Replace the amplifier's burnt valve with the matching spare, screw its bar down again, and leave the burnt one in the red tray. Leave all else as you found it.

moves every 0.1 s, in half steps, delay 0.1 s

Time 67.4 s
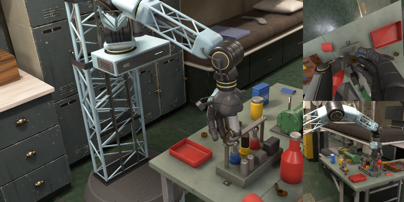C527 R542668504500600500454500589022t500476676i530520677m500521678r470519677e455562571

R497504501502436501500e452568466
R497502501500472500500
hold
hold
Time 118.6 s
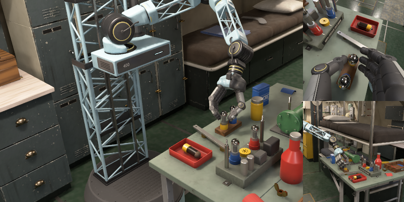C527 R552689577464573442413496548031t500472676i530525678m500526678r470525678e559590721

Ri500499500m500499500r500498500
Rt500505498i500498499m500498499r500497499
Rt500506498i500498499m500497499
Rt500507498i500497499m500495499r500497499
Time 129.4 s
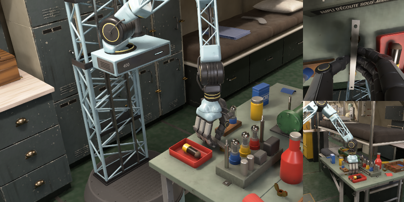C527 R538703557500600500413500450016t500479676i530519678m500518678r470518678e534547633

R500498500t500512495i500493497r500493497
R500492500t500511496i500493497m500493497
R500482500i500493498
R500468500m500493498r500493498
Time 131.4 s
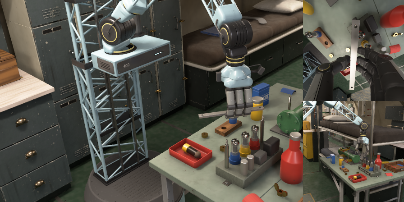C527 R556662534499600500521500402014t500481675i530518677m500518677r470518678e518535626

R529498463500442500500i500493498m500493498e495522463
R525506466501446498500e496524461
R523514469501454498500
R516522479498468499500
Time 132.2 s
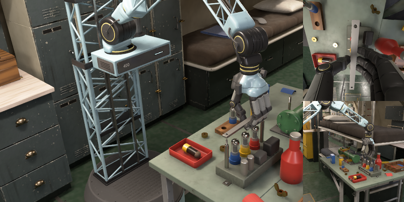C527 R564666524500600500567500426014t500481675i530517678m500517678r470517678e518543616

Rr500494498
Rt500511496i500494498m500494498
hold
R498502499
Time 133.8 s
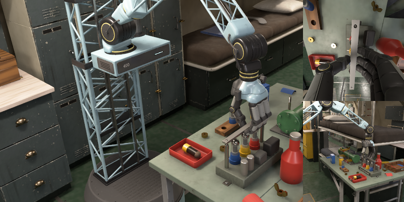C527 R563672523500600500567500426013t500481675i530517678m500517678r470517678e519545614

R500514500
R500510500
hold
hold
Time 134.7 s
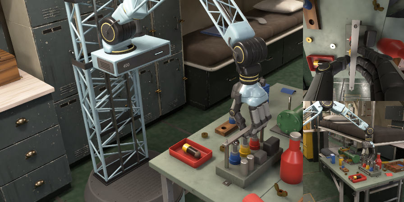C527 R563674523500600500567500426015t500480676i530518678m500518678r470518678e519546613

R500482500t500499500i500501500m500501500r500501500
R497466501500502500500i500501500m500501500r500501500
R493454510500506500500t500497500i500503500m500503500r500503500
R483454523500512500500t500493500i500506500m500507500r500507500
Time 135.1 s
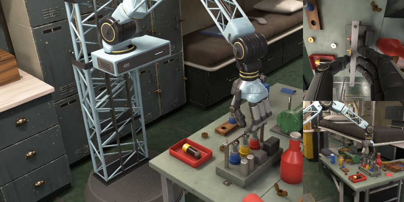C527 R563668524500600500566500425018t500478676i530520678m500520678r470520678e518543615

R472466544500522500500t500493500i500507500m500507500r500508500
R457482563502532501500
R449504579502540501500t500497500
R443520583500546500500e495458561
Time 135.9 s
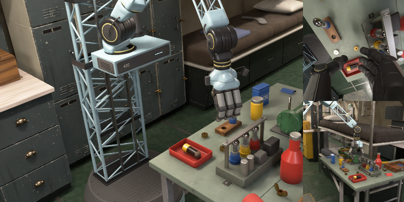C527 R545671551501600500522499402033t500471676i530527678m500527678r470527678e514528633

R450562573502540501500
R455568569502538501500
R459574560502532501500
R467578550502526501500
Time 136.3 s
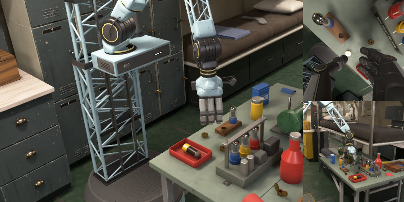C527 R534686567501600500492500400033t500471676i530527678m500527678r470527678e516527637

R479568532500516500500
R490554515500508500500
R497528505
hold
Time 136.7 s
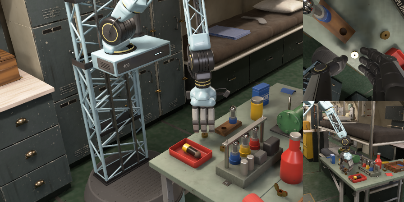C527 R531697571500600500484500401033t500471676i530527678m500527678r470527678e518531633

hold
hold
R499510493
R498522490e515518488
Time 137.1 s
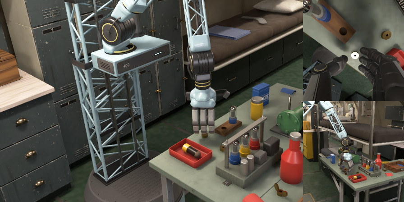C527 R531698571500600500484500401033t500471676i530527678m500527678r470527678e518531633

R499528493e516522486
R501526498e510518485
R500522500e505514487
R498518499e504510488
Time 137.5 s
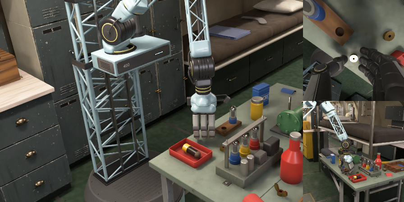C527 R531703570500600500484500401033t500471676i530527678m500527678r470527678e521535630

Re502506492
R500504500
hold
hold
Rt500504500i500497500m500497500r500497500
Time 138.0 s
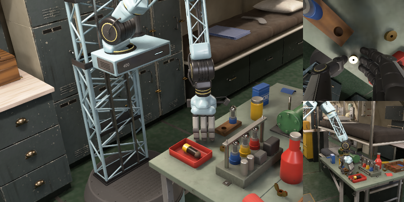C527 R531704570500600500484500401034t500471676i530527678m500527678r470527678e521536629

Rt500505500i500496500m500495500r500496500
Rt500505500i500496500r500496500
Rt500505500i500496500m500496500r500496500
Rt500502499i500499500m500499500r500499500
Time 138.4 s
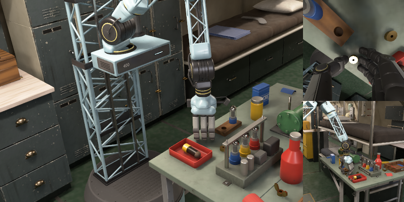C527 R531704570500600500484500401025t500475676i530522678m500523678r470523678e521536629

Rt500505498i500499499m500498499r500499499
Rt500505498i500499499m500497499r500499499
Rt500505499i500498500
Ri500499500r500499500
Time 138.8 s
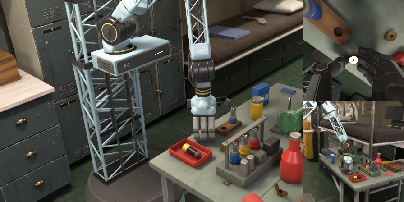C527 R531705570500600500484500401023t500476675i530521677m500523678r470522677e521536629

R500500500
R500498500m500496499
R500494500
R500488500
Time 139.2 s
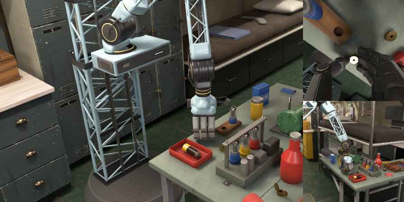C527 R531704570500600500484500401023t500477675i530520677m500523678r470521677e521536629

R500480500
R501466498500498500500
R505446496500492500500
R517426489500476500500
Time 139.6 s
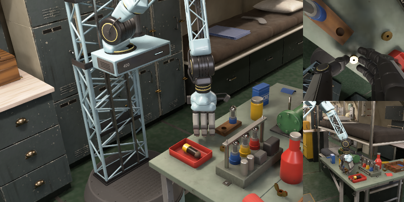C527 R532697570501600500486500401023t500477675i530520677m500523678r470521677e519532633

R534412479499456502500
R547412471499440502500
R554422465500432500500
R555434464500428500500
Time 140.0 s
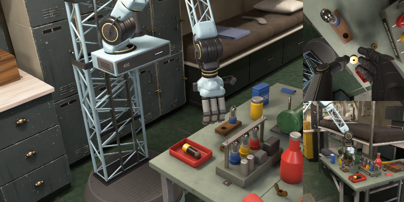C527 R540680564500600500524500403023t500477675i530520677m500523678r470521677e513525637

R556444462500426500500
R559452466500426500500
R558458463500426500500
R556462462500426500500e496510478
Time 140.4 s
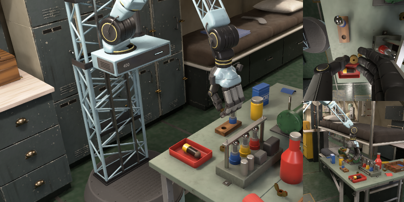C527 R552670557500600500570500429023t500477675i530520677m500523678r470521677e510524633

R555466464500426500500
R557470465498428499500
R558472463498428499500
R555474464500426500500
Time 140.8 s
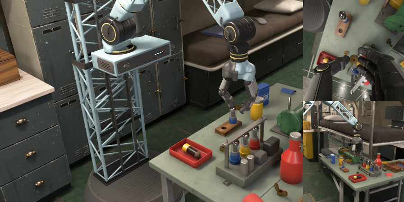C527 R562664550500600500594500467023t500477675i530520677m500523678r470521677e510527629

R557478465500426500500
R557482465499426497500
R557486465499426497500
R554492465500428500500
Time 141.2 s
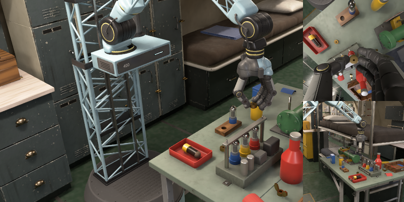C527 R575660542500600500597500526023t500477675i530520677m500523678r470521677e510533619

R554498465500432500500
R544508471498444499500e514538469
R531516480499460497500e514532478
R516518491499478497500
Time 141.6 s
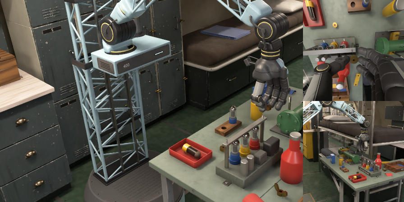C527 R584660536499600500580500560023t500477675i530520677m500523678r470521677e512540613

hold
R500502500500498500500
hold
hold
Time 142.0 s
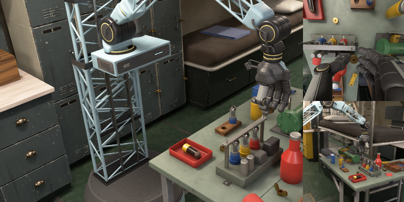C527 R586662536500600500576500565023t500477675i530520677m500523678r470521677e514543611

hold
R487502507498494499500
R477506513500488500500
R472512515500486500500
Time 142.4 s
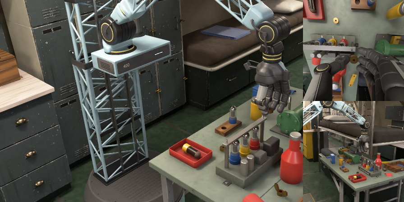C527 R584663536500600500574500567023t500477675i530520677m500523678r470521677e513542611

R476514512500486500500
R486514509500478500500i500499500m500494498r500499500
R496508503500466500500
R500506500500450500500
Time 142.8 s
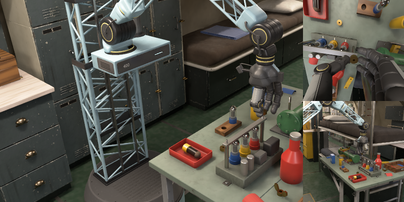C527 R580665539500600500564500577023t500477675i530520677m500523678r470521677e510539612

R499506497500440500500
R500506500500434500500
R501506498500434500500
R502506501500432500500
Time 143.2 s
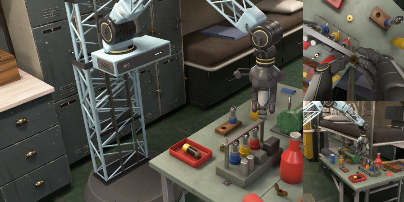C527 R581667538500600500520500598023t500477675i530519677m500523678r470520677e506541607

R500506500500440500500
R500506500500480500500
R500508500500524500500
R500504500500558500500
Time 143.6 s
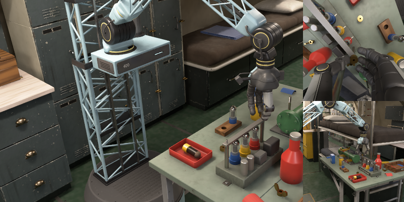C527 R580668538500600500499500600023t500477675i530519677m500523678r470520677e504542604

R499502502500576500500e525494525
R497500501500584500500m500495499
R499500502500578500500
R500500500500550500500
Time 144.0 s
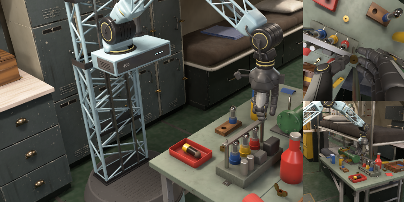C527 R580669539500600500555500583021t500477675i530519677m500522677r470520677e509541609

R500500500500520500500
R500500500
hold
R500500500500506500500t500504499i500499500r500499500
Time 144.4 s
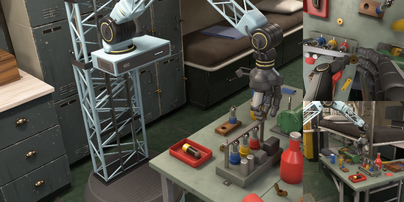C527 R580669539500600500562500578021t500477675i530519677m500522678r470520677e510541610

R502502501500538500500
R504502502500574500500t500505499m500495499
R505502503500594500500
R504502502500600500500e535504532
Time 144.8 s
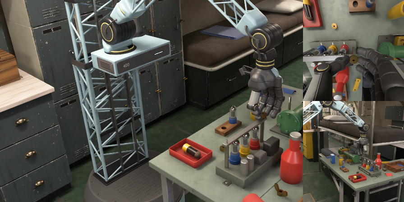C527 R580669539500600500589500545021t500477676i530519677m500521678r470519677e514541613

R504502502500602500500
R504502502500602500500
R502502501500600500500
R502502501501598498500
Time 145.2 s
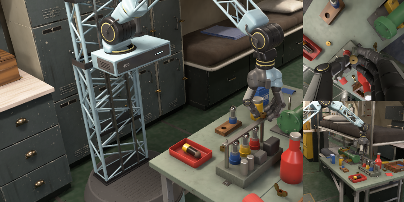C527 R580669539500600500597500475021t500477676i530519677m500521678r470519677e520542619

R504502502501598498500
R504502502502598501500e534514529
R504502502502598501500
R504502502500598500500
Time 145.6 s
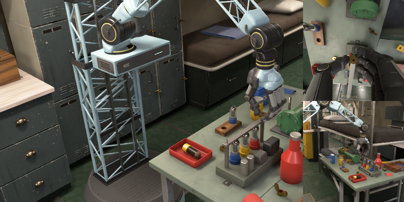C527 R581669539500600500558500419021t500477676i530519677m500521678r470519677e526544625

R502502501500598500500t500504498
R502502501500598500500t500504499
R502502501500598500500e532518528
R502502501500598500500t500505498
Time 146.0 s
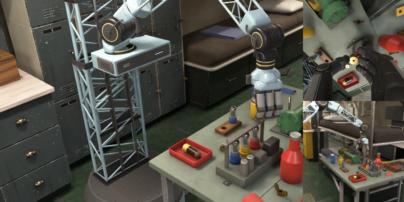C527 R581669539500600500492500400021t500477676i530519677m500522678r470519677e532547630

R502502501502598501500i500499500m500494498r500499500
R502502501503598499500t500504499
R499502502501598498500e530522525
R499502502500596500500
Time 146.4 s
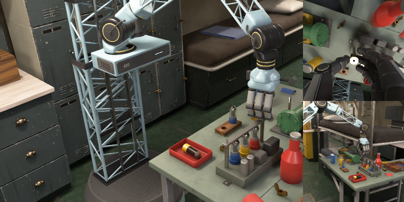C527 R581669539501600500430500429021t500478676i530518677m500523678r470518677e537551635

R501502503502596501500m500494499
R501502503502594501500t500502499i500501500r500501500
R499502502500594500500t500501500m500494499r500501501
R501502503500594500500t500501500m500495499e526526523
